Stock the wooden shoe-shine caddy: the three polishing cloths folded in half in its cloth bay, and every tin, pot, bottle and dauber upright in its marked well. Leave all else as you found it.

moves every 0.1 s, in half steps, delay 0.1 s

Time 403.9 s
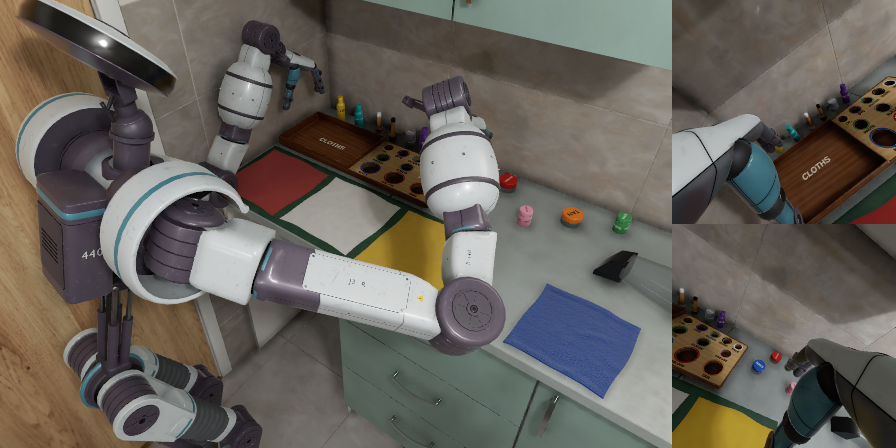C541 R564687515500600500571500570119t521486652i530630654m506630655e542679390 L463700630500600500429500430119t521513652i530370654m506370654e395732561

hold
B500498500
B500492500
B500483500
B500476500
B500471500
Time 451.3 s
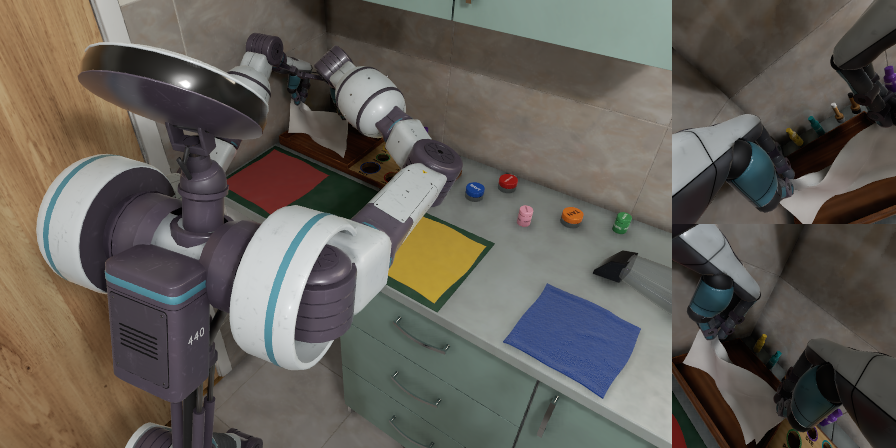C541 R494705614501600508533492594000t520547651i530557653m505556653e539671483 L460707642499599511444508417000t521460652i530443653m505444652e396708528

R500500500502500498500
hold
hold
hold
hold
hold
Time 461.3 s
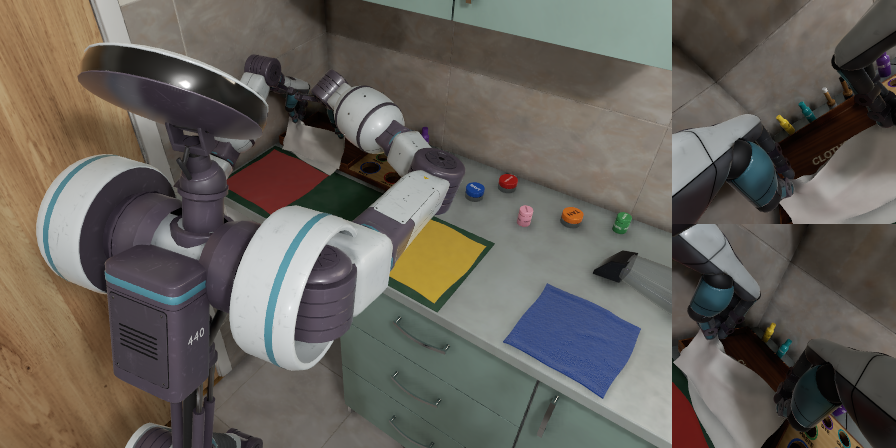C541 R492720611501600508533492594000t520547651i530557653m504556653e541675480 L457722639499599510444508417000t520460652i530443653m505444652e392718523

R526532534 L526530534
R528532532 L526532534
R527534532 L528532536
R526532534 L528530536
R528528534 L528528534
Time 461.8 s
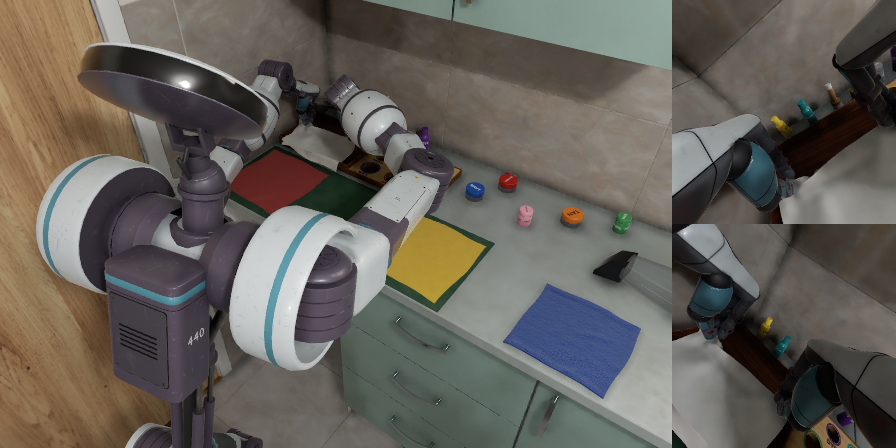C541 R499729620501600508533492594000t520547651i530557653m504556653e536677483 L465730648499599510444508417000t520460652i530443653m505444652e399713526

R527526532 L528526536
R523524529 L526524534
R521522527 L525520531
R520518524 L521518528
R519516520 L519516526
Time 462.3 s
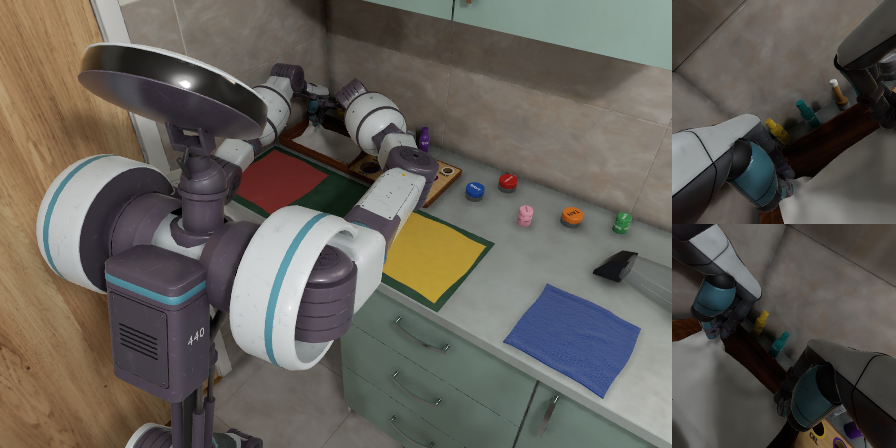C541 R506736628501600508533492594000t520547651i530557653m504556653e528677487 L472737657499599510444508417000t520460652i530443653m505444652e408704529

R513512517 L518514522
R513512515 L517510519
R511510514 L513510515
R508508512 L510508512
R505504507
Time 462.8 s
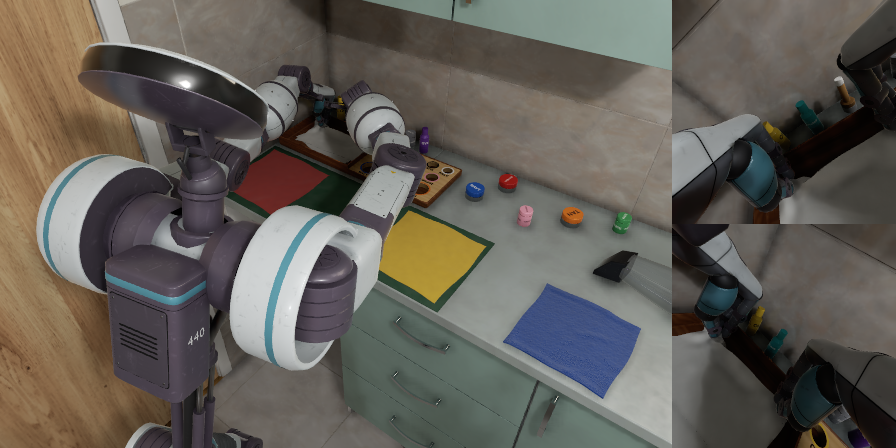C541 R510739632501600509533491594000t520547651i530557653m504556653e522677489 L476741662499599511444508417000t520460652i530443653m505444652e414695532

hold
L502500500
hold
hold
hold
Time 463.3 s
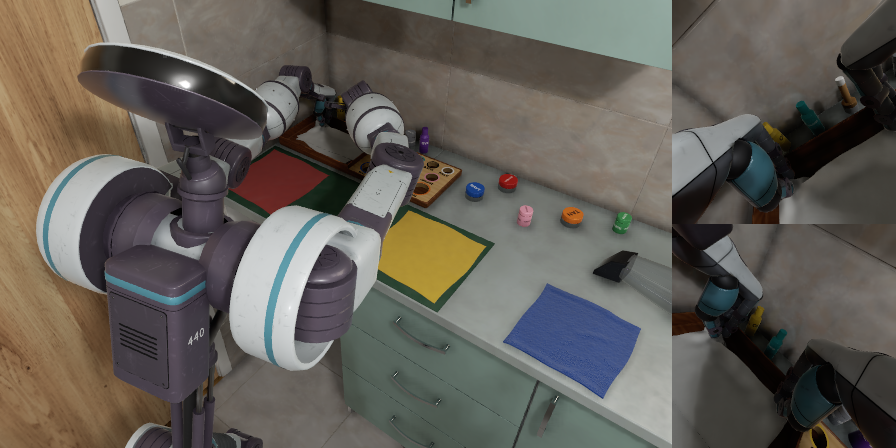C541 R510739633501600509533491594000t520547651i530557653m504556653e521677490 L477741663499599511444509417000t520460652i530443653m505444652e415693533

hold
hold
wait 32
R497496495 L496498497
R492492490 L493494493
R489486486 L492490488
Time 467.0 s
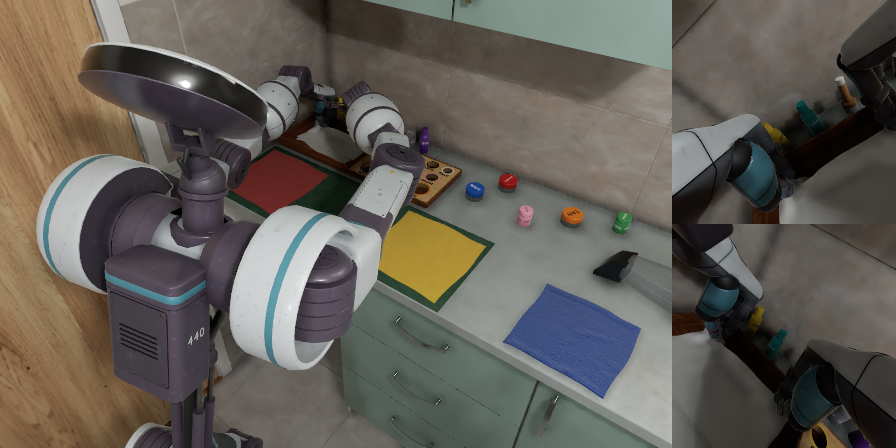C541 R509739632501600509533491594000t520548651i530557653m504556653e521677489 L476740662499599511444509417000t521460652i530443653m505444652e415694533

R485484483 L490486486
R483480481 L487486485
R480478478 L485486483
R480476478 L485484485
R478476477 L485486483
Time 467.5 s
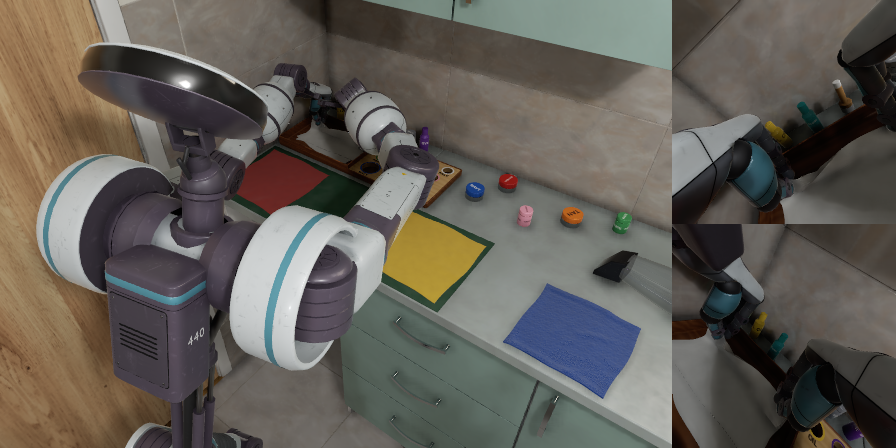C541 R504733627501600510533490594000t520548651i530557653m504556653e530676486 L473736658499599512444509417000t521460652i530443653m505444652e409702530

R478478475 L487484481
R478478475 L487486481
R478476475 L487484483
R480474478 L487484483
R477472479 L487484483
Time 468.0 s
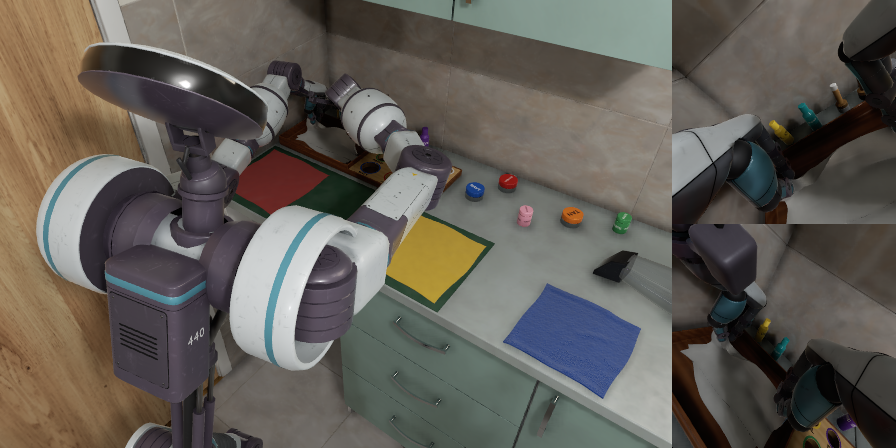C541 R499727621501600510533490594000t520548651i530557653m504556653e535675484 L470732654499599512444509417000t521460652i530443653m505444652e406707528

R478472477 L489482486
R480472478 L489484484
R480476478 L489486482
R478482475 L489490482
R477488473 L489492484
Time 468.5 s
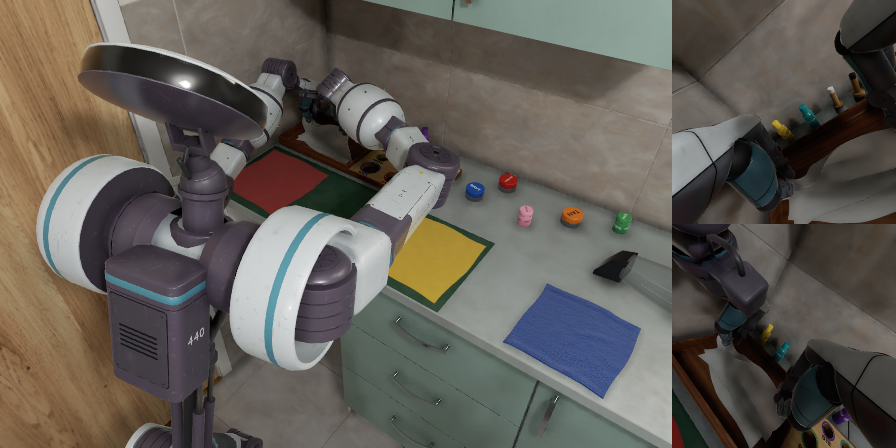C541 R493720614501600510533491594000t520548651i530557653m504556653e539673482 L466728649499599512444509417000t521460652i530443653m505444652e402710527

R477496471 L485496481
R477502471 L486500479
R485512483 L490504486
R493516495 L497508495
R500522502 L500510502
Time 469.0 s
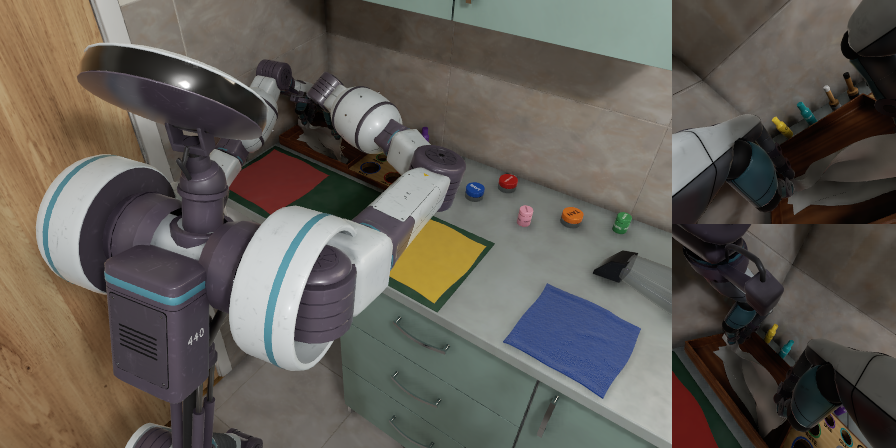C541 R488721608501600509533491594000t520548651i530557653m504556653e542674481 L463728645499599512445509417000t521460652i530443653m505444652e398715524

R502520502 L502512502
R502514502
hold
hold
hold
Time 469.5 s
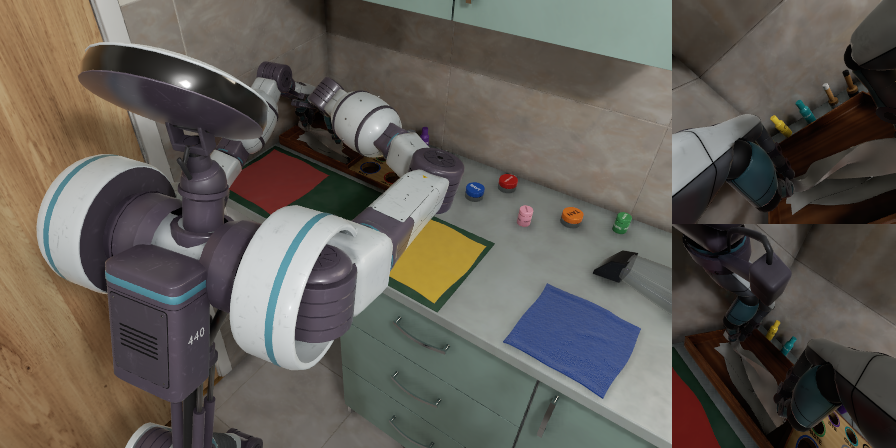C541 R488724609501600509533491594000t520548651i530557653m504556653e541675481 L463729645499599511444509417000t521460652i530443653m505444652e398715524

hold
hold
hold
R505502505 L503502505
R510506510 L506506509
R517512516 L509510516
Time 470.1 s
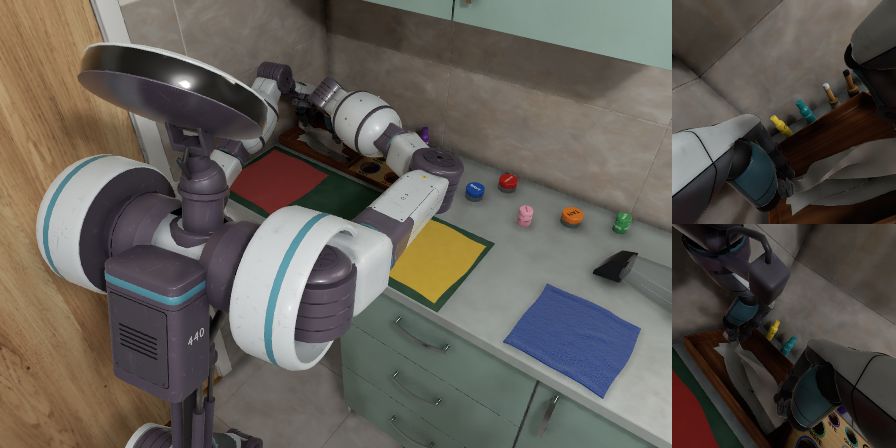C541 R489724609501600509533491594000t520548651i530557653m504556653e541675481 L464730646499599511444509417000t521460652i530443653m505444652e398715524

R521518520 L513512519
R522520523 L514514521
R522520523 L514514521
R522520523 L514512521
R520520522 L517514519
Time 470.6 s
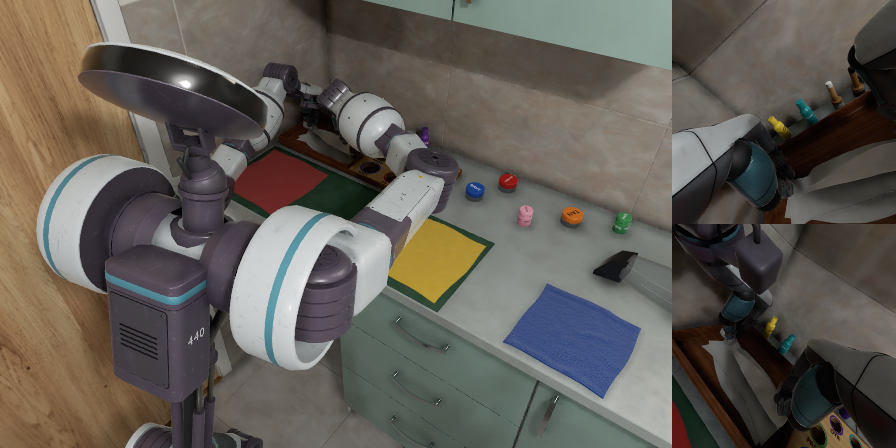C541 R494729615501600509533492594000t520548651i530557653m504556653e539676482 L467733651499599511444508417000t521460652i530443653m505444652e402711526

R521520520 L517514519
R521520520 L517516519
R521522520 L515516519
R520524522 L515516519
R519524520 L515518519
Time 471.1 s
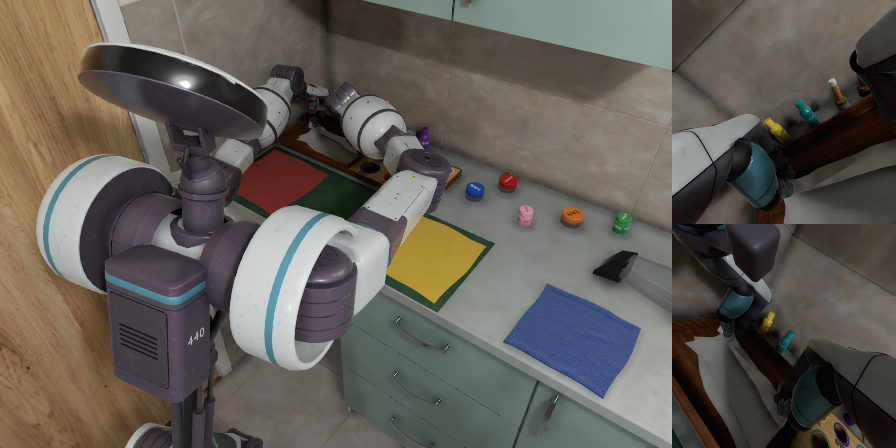C541 R501736621501600509533492594000t520548651i530557653m504556653e534677484 L472738656499599511444508417000t521460652i530443653m505444652e408704529

R517522518 L515516519
R515518515 L511512514
R512514510 L508510510
R505506505
L500502500
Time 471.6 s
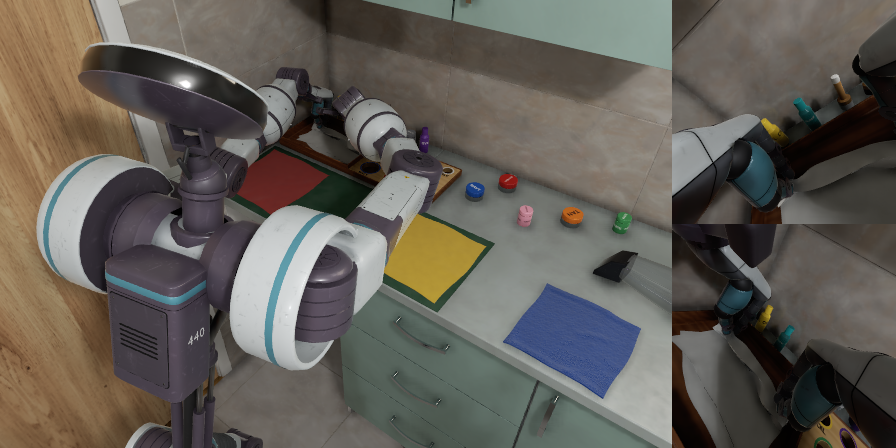C541 R504740625501600509533491594000t520548651i530557653m504556653e531678485 L475741660499599511444509417000t521460652i530443653m505444652e412699531

hold
hold
hold
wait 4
R502500502t505527489i498481490m502493495 L502500502t505468488i498519490m502506496
R503500505t504520493i499489494m502498497 L503500505t503474492i499510495m502501498
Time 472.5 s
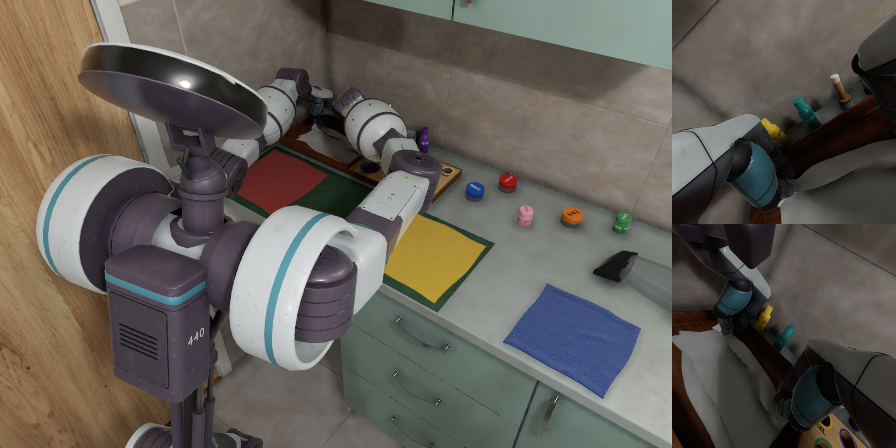C541 R504740625501600509533491594000t520548651i530557653m504556653e531678485 L475741660499599511444509417000t521460652i530443653m505444652e412699531

R503500507t503505499i500505500m501508500 L503500505t502488498i500490502m501489501
R505500507t502500502i500510502m502510502 L503500505t501493501i500486503m500488502
R505500505t501495503i499512502m501513502 Lt501498501i499484502m500486502
R505500505t501496503i500506501m500508502 L504498503t500500501i499492499
R503500505t500494501i499506500m500507500 L504500503t500504501i500495499m500494501
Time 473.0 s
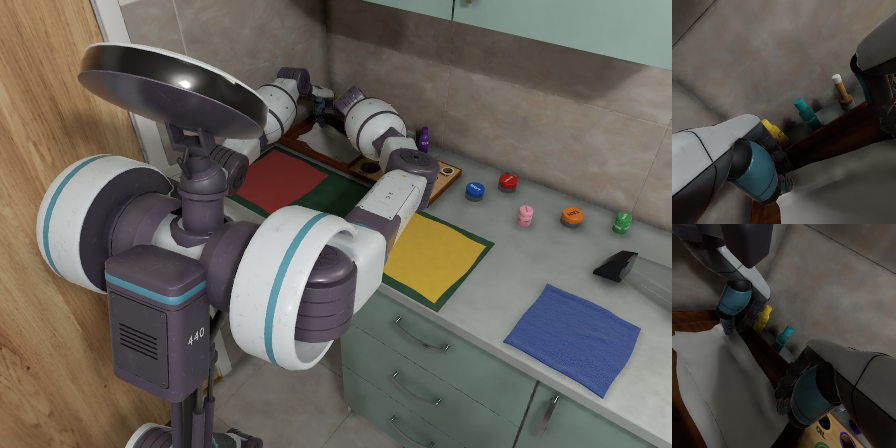C541 R505740626501600509533491594002t521547653i531569655m506569654e529678486 L475741661499599511444509417005t522454653i530428656m505429654e413697531

R503500505t500499500i499501500m500501500 L503500505t500502500i500501499m501500500
R505500505t500497500i499504500m500503500 L503500505t500505500i500498500m500498500
R503498505t500500499i500501500m500499500 L504498503t500502500i500501500m500500499
R502484502t500496500i500504500m500503500 L502486500t500505500i500496500m500496500
R500470500t500499500i500501500m500500499 L500470498t500502500i500499500m500499500
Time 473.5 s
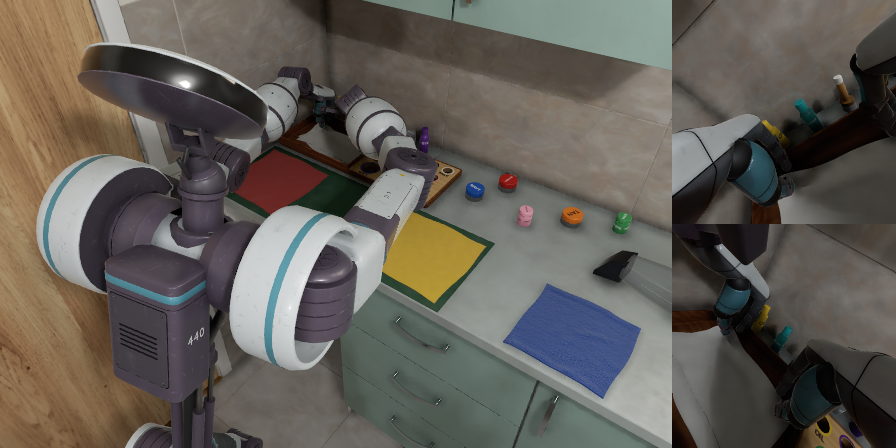C541 R506740628501600509533491594009t521543653i530573655m506573655e528677487 L476741662499599511444509417012t521458653i530426654m506426654e414695532

R500456500t500496500i500504500m500504500e506486499 L497456495t500505500i500495500m500495500
R498450498t500499500i500501500m500501500 L493450493t500501500i500499500m500499500
R499456496t500496500i500504500m500505501 L488454490t500504500i500496500m500496500
R493464493t500499500i500501500m500501500 L485464483t500501500i500499500m500499500
R483472482t500496500i500504500m500504500 L475474471t500505500i500495500m500495500
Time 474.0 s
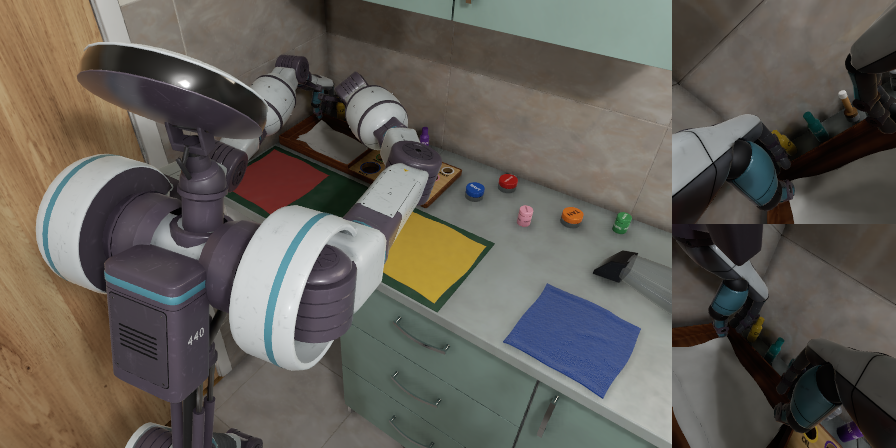C541 R506729627501600509533491594016t521540653i530576655m506576654e530673486 L475730660499599512444509417020t521462653i530422654m506422654e412696532

R473472470t501499500i500501500m500501500 L467476459498500500500t500501500i500499500m500499500
R461478458498500500500t501496500i500504500m500504500 L457478449t500504500i500496500m500496500
R455478451t500499500i500501500m500501500 L450478442t500501500i500499500m500499500
R449484445t500496500i500504500m500504500 L447482437t500505500i500495500m500495500
R450488444498500502500t500499500i500501500m500501500e523508486 L443488436496500501500t500501500i500499500m500499500
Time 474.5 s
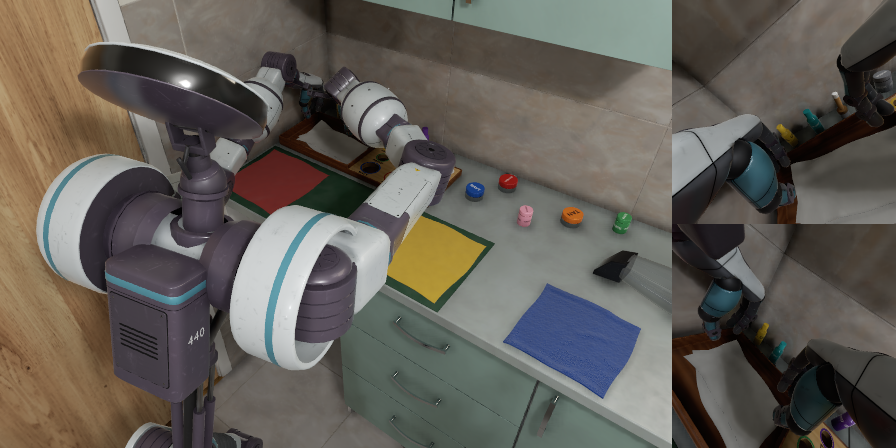C541 R497722618501600509533491594024t521536653i530580655m506580654e538672483 L466723649499599512445509417029t521466653i530417654m506417654e401709527

R449494445496500501500t500496500i500504500m500504500e516510489 L447494439t500504500i500496500m500496500
R453498450496500501500t500494500i500506500m500506500e512508492 L448496443t501506500i500494500m500494500
R452502452t500490500i500509500m500509500 L451502446496500501500t501507500
R454504453496500501500 L453504448495500503500i500496500m500496500
R456508453 L455508449t500502500
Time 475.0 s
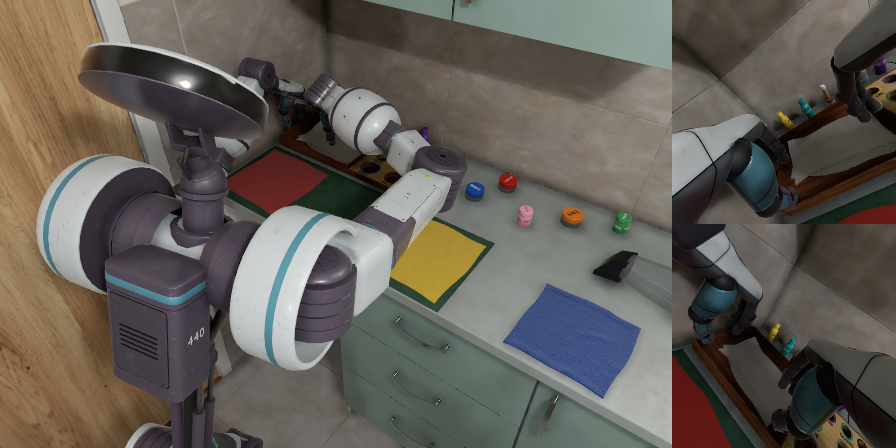C541 R483720603501600508533492594041t521528653i530589655m506589655e543674480 L450721631498599511445508417044t522474653i530410654m506410654e385724518

R456512453496500501500 L455512451496498501500
R456516453 L455518451494498501500
R456518455496500501500 L454520453
R459522458e494520497 L457520457496500501500
R462522462e494520497 L462520462493498503500
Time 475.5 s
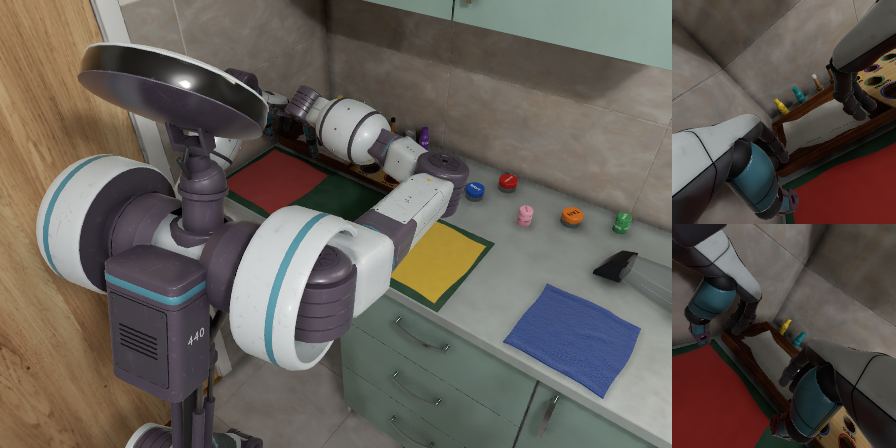C541 R472723591500600506534494594046t521525653i530591655m506591655e544677479 L439725619497600508445506416046t522475653i530409654m506409654e376731511

R471518470e494514499 L471518470
R479514480496498499500e496510499 L479514480
R488508488 L490508490
hold
L500500500
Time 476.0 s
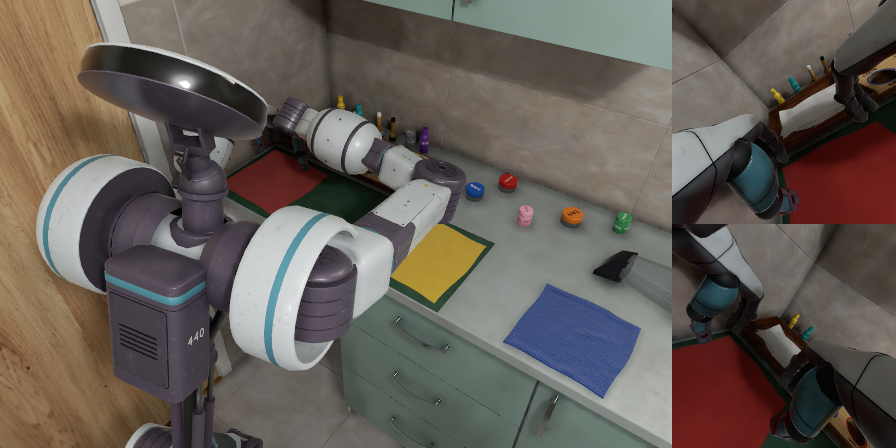C541 R465728584500600504533496594046t521525653i530591655m506591655e543680478 L431729612496600506446503416046t522475653i530409654m506409654e369735506

hold
hold
hold
R489516486 L490514488
R479532472500498500500 L479530473498498500500
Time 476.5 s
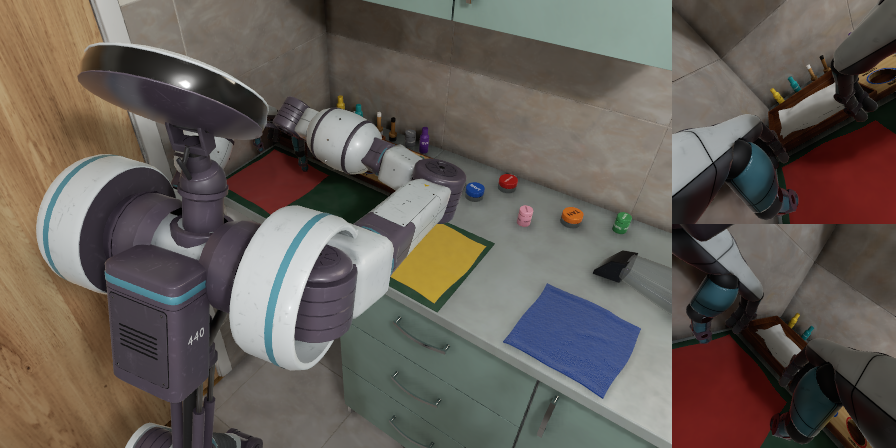C541 R464729583500600504533496594046t521525653i530591655m506591655e543681478 L431730611496600506446503416046t522475653i530409654m506409654e369736505

R472540464 L473540468498496498500
R472534464500496500500 L473536468
R472536464 L475536469498498500500
R477536469500498500500 L477536471498496500500
R485528481 L487528483
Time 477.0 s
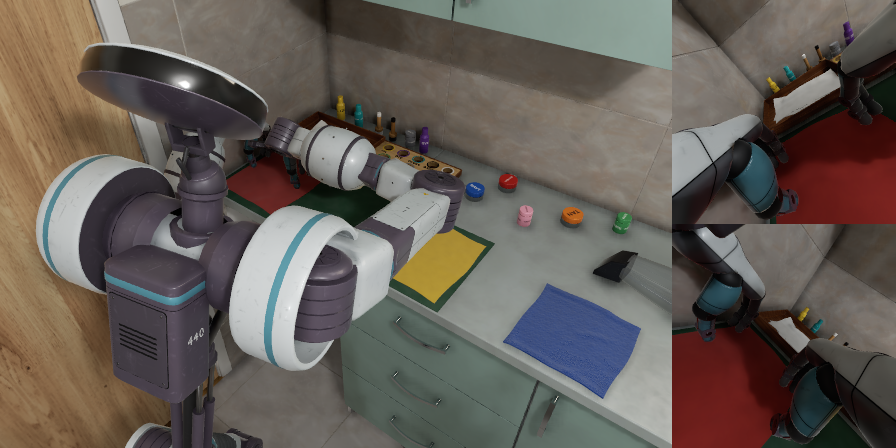C541 R458738574500600504531496595046t521525653i530591655m506591655e543686476 L424739603497600504448502414046t522475653i530409654m506409654e363742496

R495520493 L495520495
R500512500 L500512500
R500514500 L500512500
R500514500 L500512500
R500512500 L500512500
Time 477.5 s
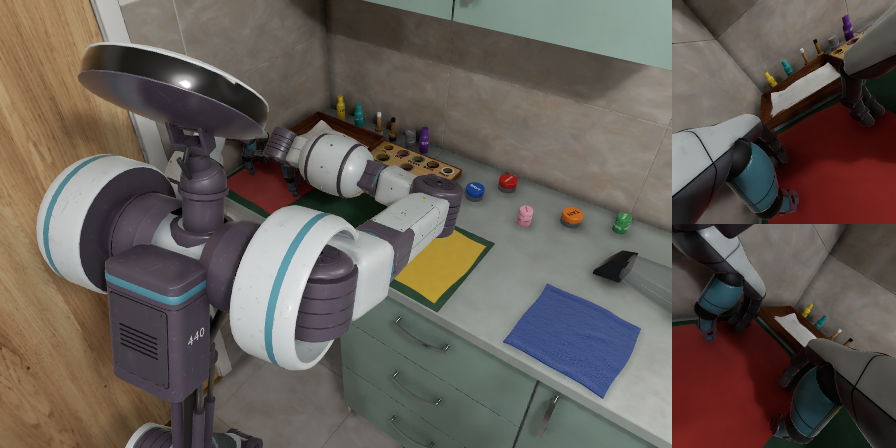C541 R457743573500600504530496595046t521525653i530591655m506591655e542689475 L423744602497600504449502414046t522475653i530409654m506409654e361744492

R500512500 L500514500
R500512500 L500512500
L500508500
hold
hold
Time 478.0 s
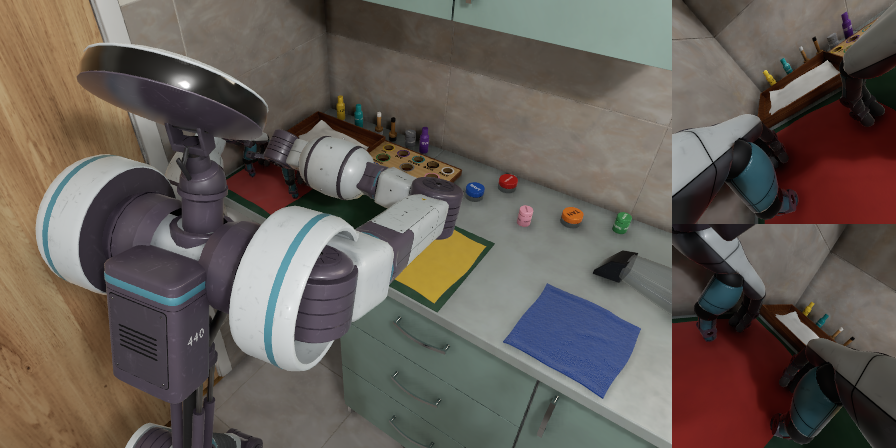C541 R457744573500600504530496595046t521525653i530591655m506591655e542689475 L423746602497600504449502414045t521475653i530409654m506409654e361745491

Rt500502500i500497500m500498500 Lt500498500i500501500m500502500
Rt500506500i500493500m500495500 Lt500495500i500505500m500505500
Rt500505500m500495500
Ri500493500m500495500 L502508502t500495500i500505500m500505500
Rt501500500i500493500m500495500 Lt500495500i500505500m500505500
Ri500493500m500495500 Lt500495500i500505500m500505500
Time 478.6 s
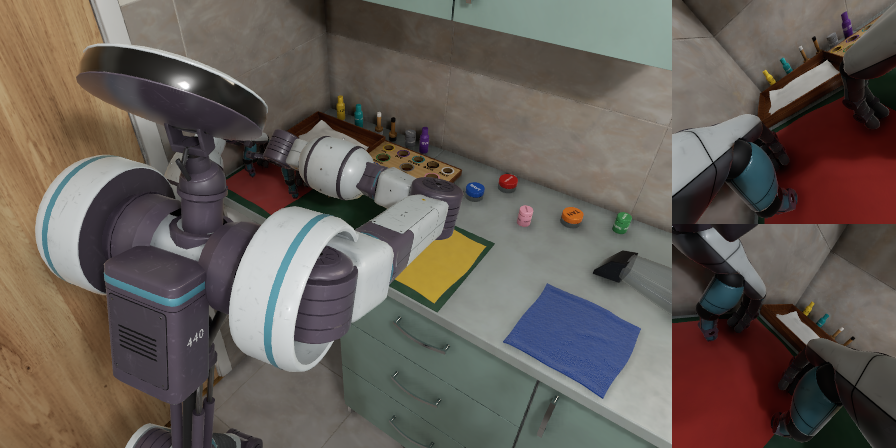C541 R456744572499600504530497595037t521527653i530583655m506585655e542690475 L423746601497600504449502414038t521473653i530415654m506415654e361745491

Ri500493500m500495500 Lt500494500i500505500m500505500
Ri500493500m500495500 Lt501493499i500505500m500505500
Ri500493499m500495500 Lt501492499i500505500m500505500
Ri500493499m500495500 Lt501491499i500505500m500505500
Ri500494500m500495500 Li500505500m500505500
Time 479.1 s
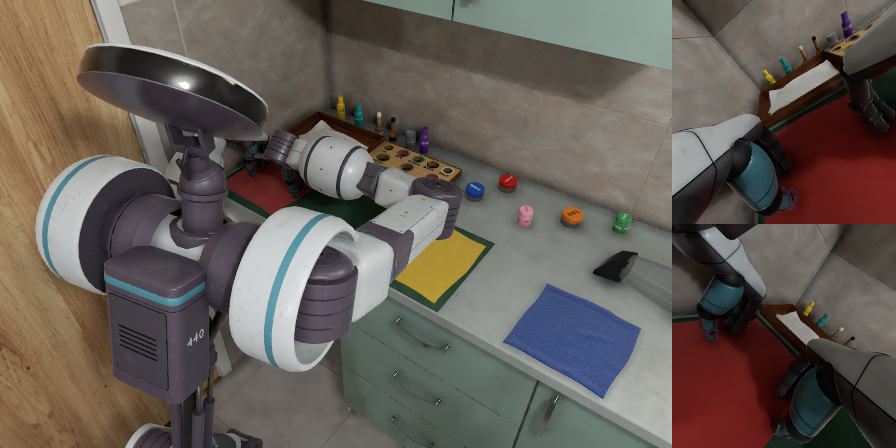C541 R457744572500600504530497595027t521526653i530571654m506577655e542690475 L423746601497600503449501414028t521472654i530423655m506423654e361745492

Ri500495500m500495500 Li500505500m500505500
Ri500495500m500495500 Lt500491499i500505500m500505500
Ri500494500m500495500 Li500506500m500505500
Ri500495500m500494500 Lt501491500i500506500m500505500
Ri500495499m500494500 Lt501493500i500507500m500505500
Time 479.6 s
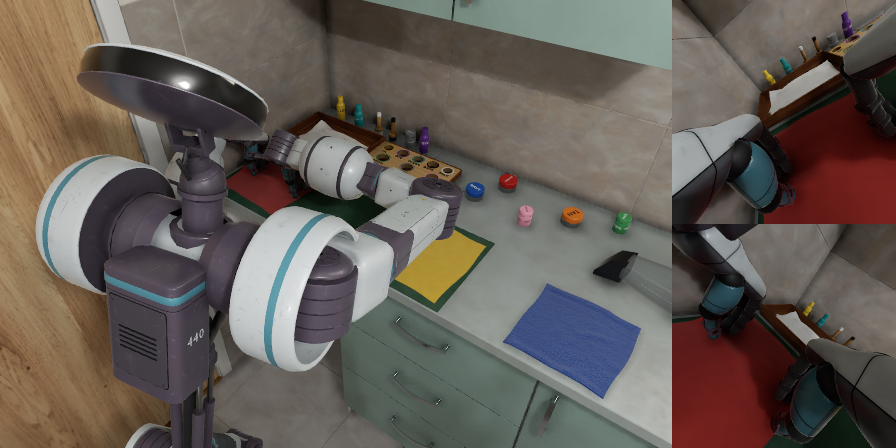C541 R457744573499600504530497595020t521526653i530563655m506569655e542690475 L423745602497600504449502414014t521464653i530430655m506431655e361745492

Ri500497499m500494500 Lt500494500i500507499m500505500
Rm500494500 Lt500492499m500505500
Rt501511499i500497499m500498499 Lt500491499i500503498m500505499
Rt502526494i499489495m501494496 Lt501490498i500509498m500502499
Rt504539489i498482491m501490494 Lt502477493i499515495m500506497
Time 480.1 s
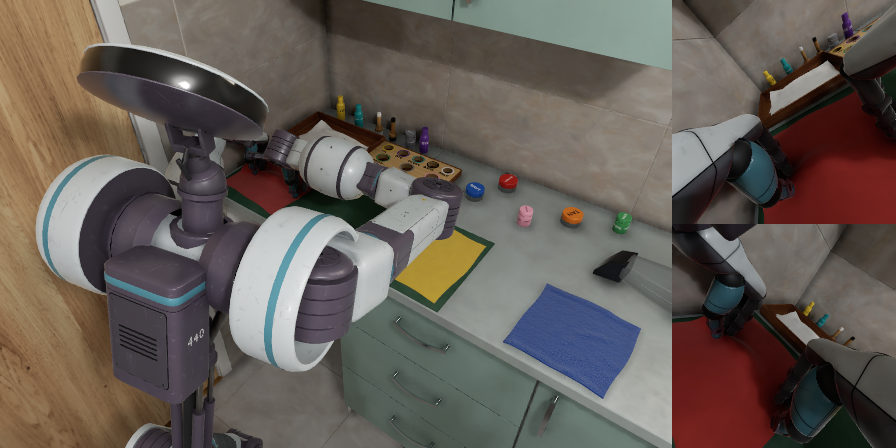C541 R457744572500600504530497595009t521530653i530557653m506562654e542690475 L423745602497600504449502414004t521460654i530435654m506438654e361745491

Rt504535487i498482490m501489494 Lt504464486i499524490m501509495
Rt500496502i500506502m499504503 Lt505462483i498525488m501511494
Rt500497502i500506502m499506504 Lt505468485
Rt500501503 Lt506468485
Rt500503502 Li498523488m501507496
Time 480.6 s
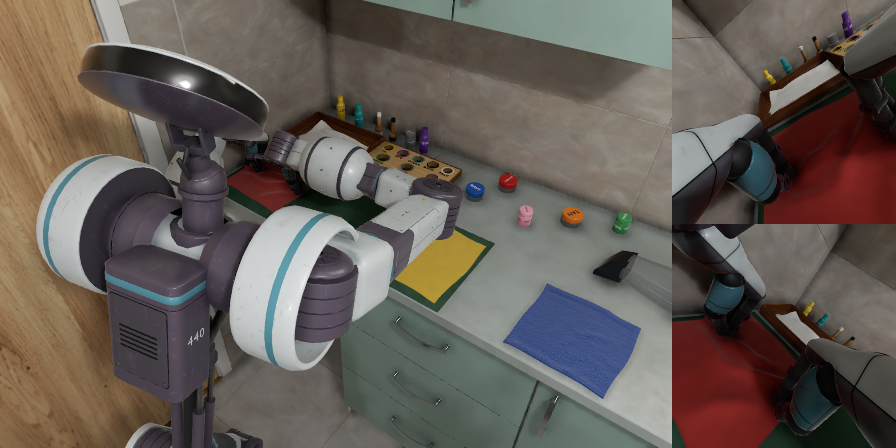C541 R457745573500600504530496595000t521542652i530560654m506560654e542690475 L423746602497600504449502414000t520450651i530441654m506443651e361745491

Rt501504501m500500501
Rt501507500
R500502502t501507499 L500502502m500508496
Rt501508499
Rt500508499
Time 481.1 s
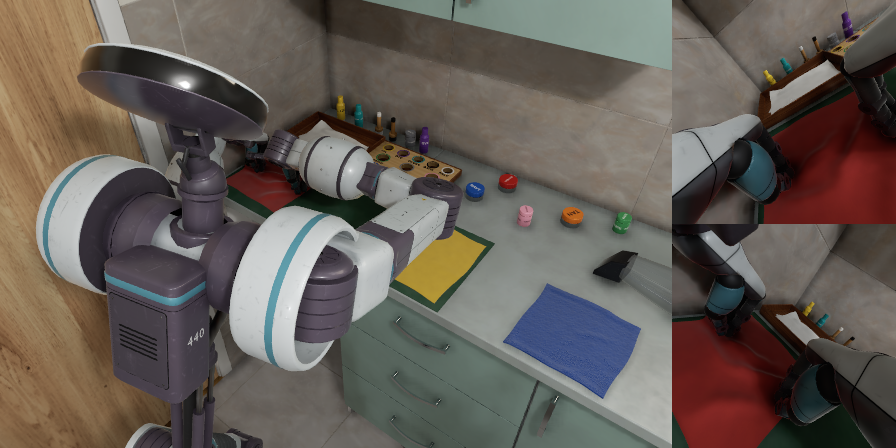C541 R457744573500600504530496595000t521547654i530562655m506560655e542690475 L423746602497600504449502414000t520450651i530441654m505445651e361745491

Lt506468485m502506497
Rt500508499i500499500 L500502500
Rt502514495i499492497m500496498
Rt503527488i498482492m501492495
Rt506539481i498473487m501488493
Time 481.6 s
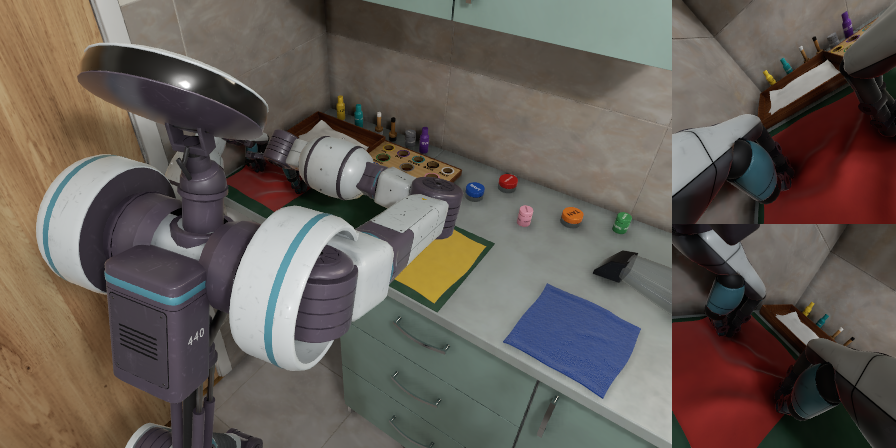C541 R457744573500600504530496595000t521551654i530563655m506560655e542690475 L423746602497600504449502414000t521450651i530440654m507445652e361745491

R502498500 L500498500
R502492500t507537482 L500494500
R500488502 L500488500
R498486500 L500484500
R498484500 L500484500
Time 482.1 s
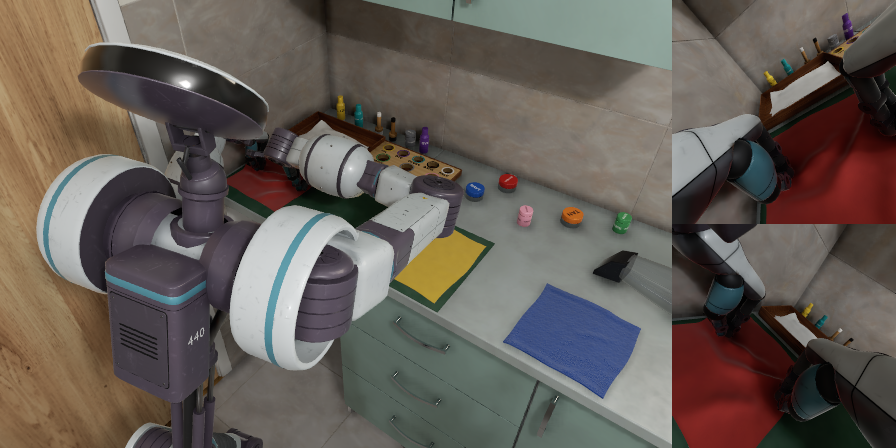C541 R457742573500600504530496595000t520553653i530563655m504557653e542688475 L423744602497600504449502414000t521450651i530440654m507445652e361744492

R500484500t502499501i500499500m502506502 L500484500
R500486500t501498501i500502500m501507502 L500482500
R500486500t501498500 L500482500
R500486502i500502500m500503500 L500486500t504471487i499518490m499501497
R500488502i501503500 L500490500t503478491i499513493m499499499
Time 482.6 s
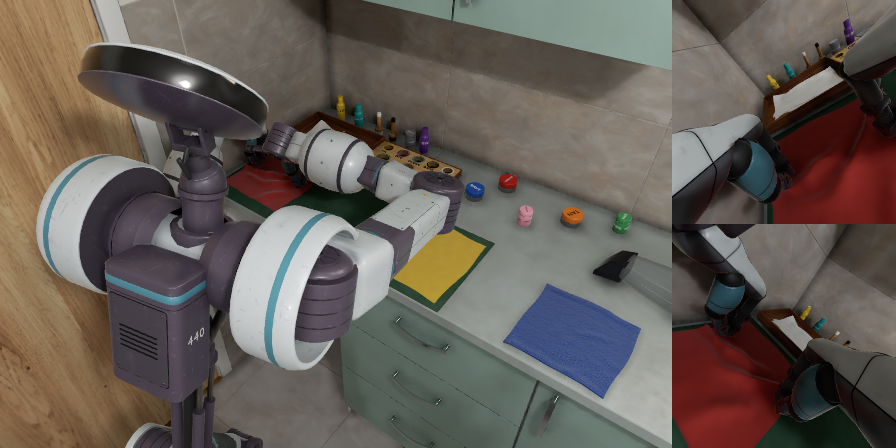C541 R457738573500600504530496595000t520548654i530562655m505564655e543686476 L423739602497600504449502414000t521450651i530439654m507444651e361743494

Rt501503499i501503500 L500494500t502484493i500509495m499497500
R500498500500498502500t501504499i501503500 Lt501493496i501506497m499496501
Ri500503500 Lt500501499i499500499m499495502
R502500500500500500500i500503500 Lt499506501i500498501m499494503
Ri500503500 Li500498501
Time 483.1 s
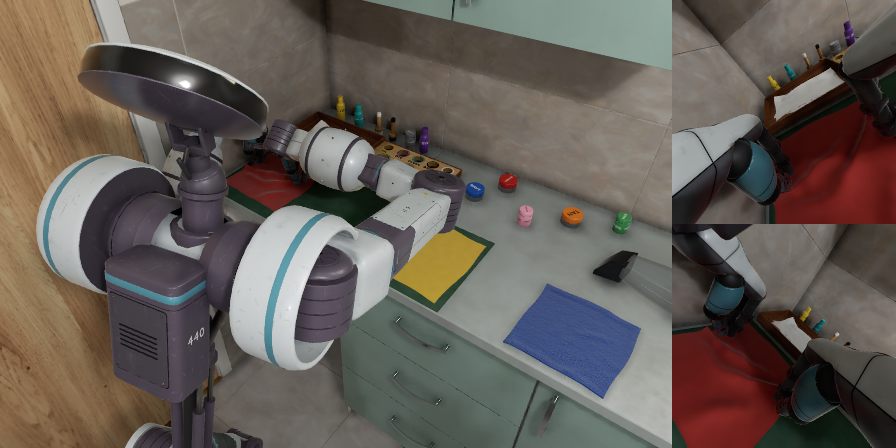C541 R457737573499600504530496595000t520548654i530562655m505564654e543686476 L423738602497600504449502414000t520450651i531436654m505438653e361743495

hold
Lt502490497i499507497m501503499
Lt504476490i499516492m501508496
Lt505468485i498521489m502511494
Rt501503499 Lt503478490i498515492m501507496
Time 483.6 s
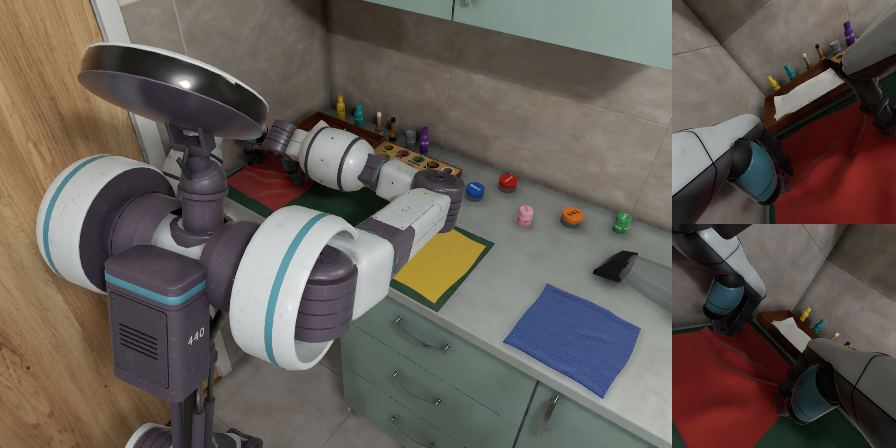C541 R457737573499600504530496595000t520548654i530562655m505564654e543686476 L423738602497600504449502414000t520446649i533439653m505440652e361743495

Ri501503500 Lt502487495i497509496m501503499
Ri501503500 Lt502495498i499505498m500501500
Rt501504499m500499500 Lt500504501i496496502m500499501
Ri500503500 Lt500511502i498494502m500497501
Li500495502m500497501
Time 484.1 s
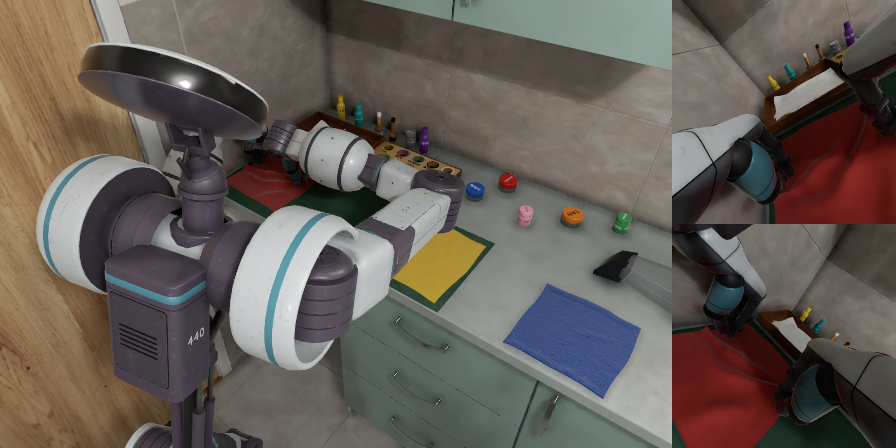C541 R457737573499600504530496595000t520548653i531561654m505564654e543686476 L423738602497600504449502414000t519445649i532439653m505438654e361743495

Rt501503499i500504500 Lt500509502
Lt501496499i500504498m500502499
Ri501504500 Lt503480494i498514494m501507497
Ri501504500 Lt501506503i499499501m500499501
Ri501504500 Lt500508503
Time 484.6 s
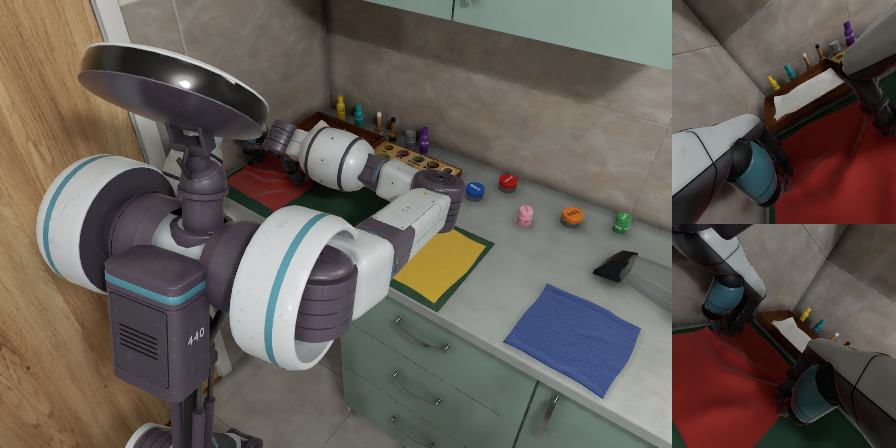C541 R457737573499600504530496595000t520548653i531561654m505563654e543686476 L423738602497600504449502414000t520448649i532438653m505438653e361743495

Ri500504500 Lt500507503i499496502m500497501
Ri500504500 Lt500501501i499499500
Ri500504500 Lt501498501
Ri501504500 Lt501497500
Ri501504500 Lt501497500m500501500
Ri501504500 Lt501496500i500501500
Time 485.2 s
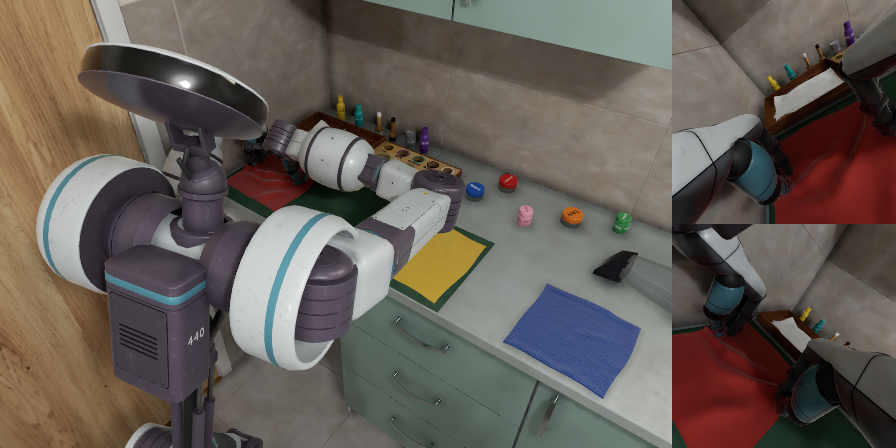C541 R457737573499600504530496595000t520548653i531561654m505563654e543686476 L423738602497600504449502414000t520454653i531435655m505435655e361743495

Ri500504500
Ri500504500 Lt501496501i499501500
Ri500504500 Lt502490497i499508497m501504498
Ri501504500 Lt503478491i498516493m501508496
Ri501504500 Lt501490496i499508496m501503498
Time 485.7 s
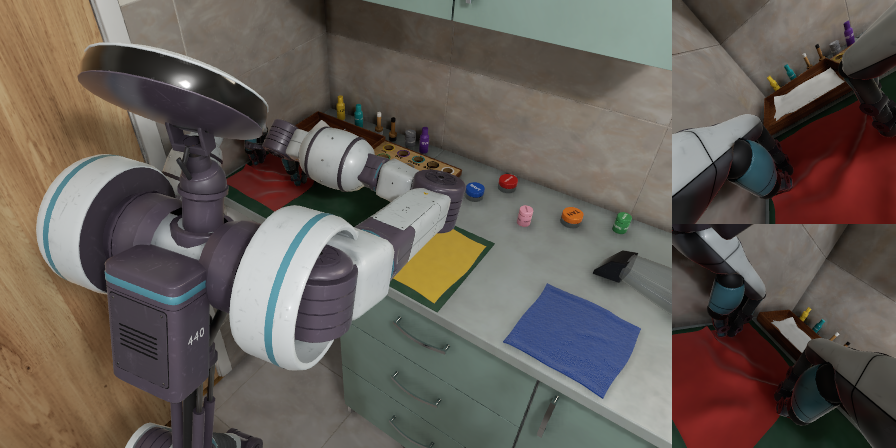C541 R457737573499600504530496595000t520548653i530561654m505563654e543686476 L423738602497600504449502414000t521449653i530436655m506437654e361743495

Ri501504500 Lt502485494i499511495m500503498
Ri500504500 Lt502490496i500508497m500501499
Ri500504500 Lt501498499i501503499m500499501
Ri500504500 Lt500501500i501501500m500498501
Ri501504500
Ri501504500 Lt500500499
Ri501504500
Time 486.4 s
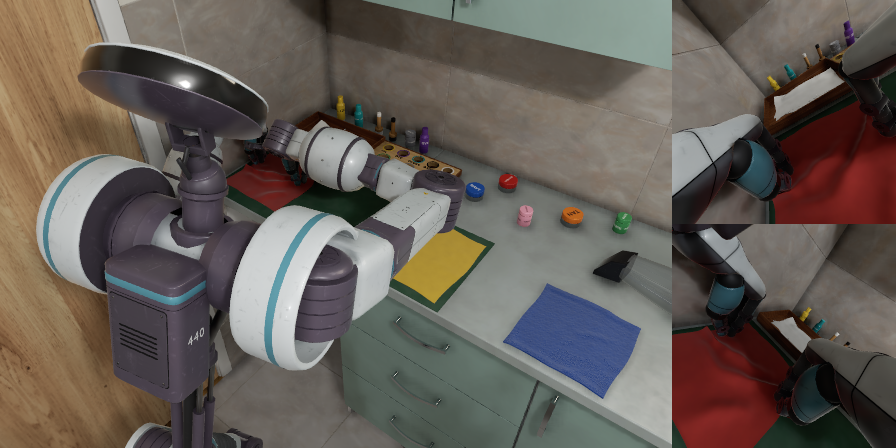C541 R457737573499600504530496595000t520548653i531561654m505563654e543686476 L423738602497600504449502414000t520449652i531435655m506437654e361743495

hold
Lm500501500
Rt500503499
Lt501498500
Ri500504500 Li499502499
Rt501503499i500504500
Ri500504500
Ri501504500
Ri501504500
Ri501504500
Ri500504500
Ri500504500
Ri500504500
Ri501504500
Ri501504500
Rt501503499i501504500
Rt501501499i501508502m500502500 Lt501499500i500500499m500498500
R500502500t501500499i501510502 Lt501501500i500498500m500497500
Rt501495500i501510501m500506500 L500502500t501505501i500493500m500492500
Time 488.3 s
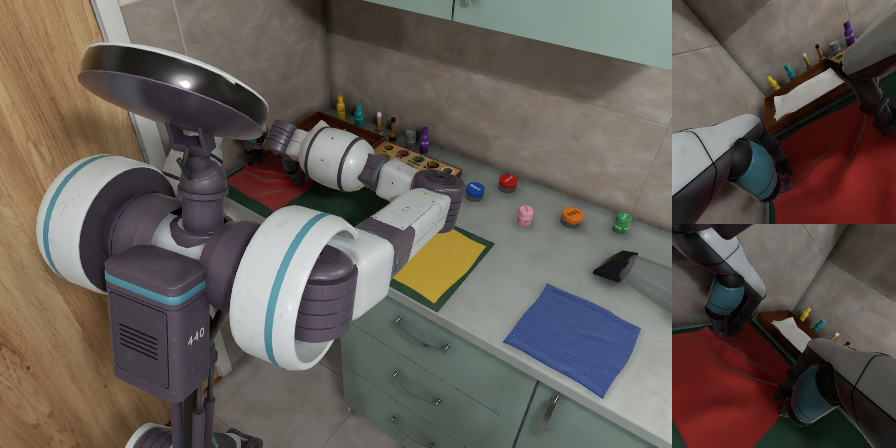C541 R457737573499600504530496595000t519548653i531562655m505564654e543686476 L423738602497600504449502414000t520450652i530436654m506437654e361743495

R502502502t500497500i501507500m500503500 Lt501503501i500497500m500496500
R502502502498500500500t500495500i499506499m500505500 L500504500t501505501i500495500m500494500
Rt500499500i499503499 Lt500502500i500498500m500498500
R500502502t501496500i499505499m500505500 Lt500505500i500495500m500495500
Rt501498501i499502500 L500502500t500501500i500498500m500499500
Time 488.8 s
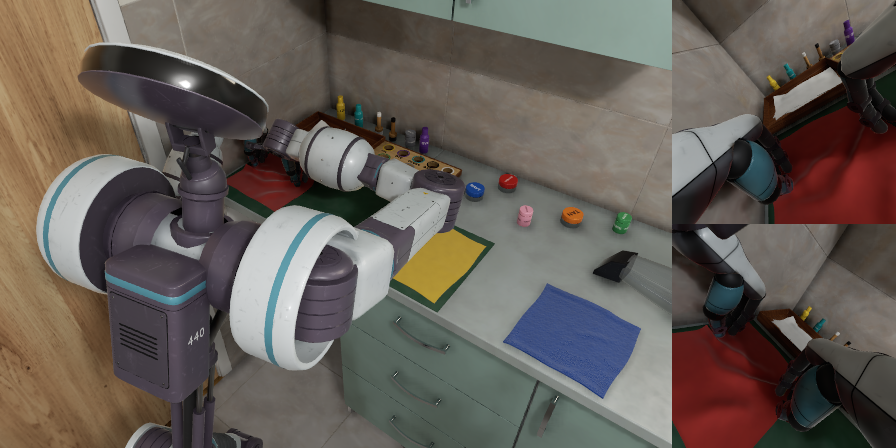C541 R457738573499600503530497595007t520544652i531572655m505570654e543686476 L423739602497600504449502414006t521455653i530429654m506429654e361743494

R502504500t501495501i500505500m500506500 Lt500504500i500496500m500496500
R502504500t500497500i500502500m500503500 L500502498t500502500i500498500m500498500
Rt500495500i500505500m500505500 L500502498t500505500i500495500m500495500
R500502502500500502500t501499500i499501500m500501500 Lt500502500i500499500m500498500
R500502502t501497500i499503500m500504500 L498502500t500504500i500496500m500496500
